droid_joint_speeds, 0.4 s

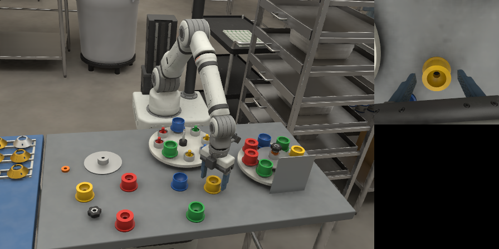R joints -8 36 93 0 51 62, 633 81 38, 0 0 -100, 81 59 0, 78. Torso joints 470. Base. Camera 1642 -316 912, -82 23 -52, 21 97 10

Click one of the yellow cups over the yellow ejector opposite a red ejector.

[0.00, 0.03, 0.00, 0.00, -0.02, 0.00, 0.61, 0.000, 0.000, 0.000, 0.000]
